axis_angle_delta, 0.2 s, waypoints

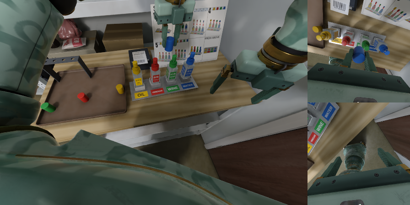R 398 -156 201, -1 0 -100, 0 -100 0, 110. L 551 85 231, -2 0 -100, 52 -85 -1, 32. Base. Head 18 60. Camera 154 21 457, 48 15 -87, 31 -95 0

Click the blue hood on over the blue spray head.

right position: 0.0 0.0 0.0; rotation: 0.98 0.06 0.19 0.1
left position: 3.1 -5.1 -0.2; rotation: -0.16 -0.98 0.08 0.9; gripper: 0.0
base: 0.0 0.0 0.0
